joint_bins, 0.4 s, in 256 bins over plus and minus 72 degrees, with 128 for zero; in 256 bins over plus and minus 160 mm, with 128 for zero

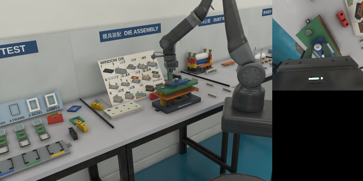R joints -2 27 102 0 51 -23, 464 -54 159, 0 0 -100, 41 -91 0, 34. Torso joints 464. Base. Camera 127 1200 600, 38 -86 -35, -92 -38 -7

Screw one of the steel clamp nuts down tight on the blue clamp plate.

128 128 128 128 127 48 79 128 128 128 128
